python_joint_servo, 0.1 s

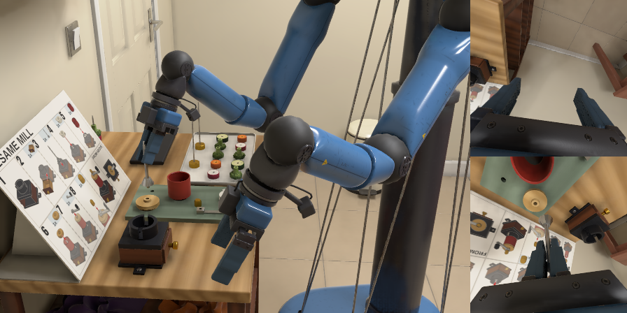R joints 0 25 106 4 -102 -7, 641 -195 1017, 49 8 -87, -16 99 0, 11. L joints 9 45 76 16 -98 -38, 739 262 1048, 41 -22 -88, 55 83 5, 94. Torso joints 675. Base. Camera 1151 876 1592, -52 -73 -44, -81 59 -1
right.servo_j([-0.007, 0.442, 1.857, 0.078, -1.778, -0.124])
right.gripper.move(0.011)
left.servo_j([0.165, 0.793, 1.329, 0.288, -1.717, -0.657])
left.gripper.move(0.094)
torso.move(0.675)
base.move(0.000, 0.000, 0.000)

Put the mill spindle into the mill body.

right.servo_j([-0.085, 0.525, 1.776, 0.046, -1.771, -0.067])
right.gripper.move(0.000)
left.servo_j([0.165, 0.793, 1.329, 0.289, -1.717, -0.658])
